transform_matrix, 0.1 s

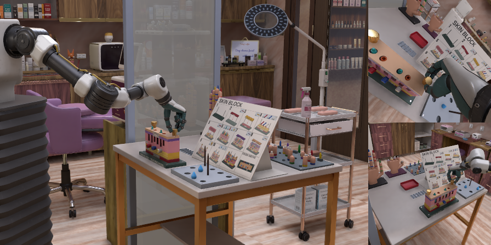R 439 -542 157, 0 1 -100, 89 -46 0, 19, tips 13 30 123, 24 63 125, 6 66 124, -10 40 63, -21 39 57. Base. Camera -1438 -1453 588, 89 41 -19, 42 -91 0
matrix: 0.464 0.886 0.003 0.439 0.886 -0.464 0.006 -0.542 0.006 0.000 -1.000 0.157; gripper: 0.019; thumb: 0.013 0.030 0.123; index: 0.024 0.063 0.125; middle: 0.006 0.066 0.124; ring: -0.010 0.040 0.063; little: -0.021 0.039 0.057
base: 0.000 0.000 0.000

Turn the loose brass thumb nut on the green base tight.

matrix: 0.703 0.711 -0.004 0.439 0.711 -0.703 0.003 -0.543 -0.001 -0.005 -1.000 0.157; gripper: 0.004; thumb: 0.019 0.048 0.118; index: 0.022 0.053 0.122; middle: 0.005 0.058 0.121; ring: -0.010 0.040 0.061; little: -0.020 0.040 0.055
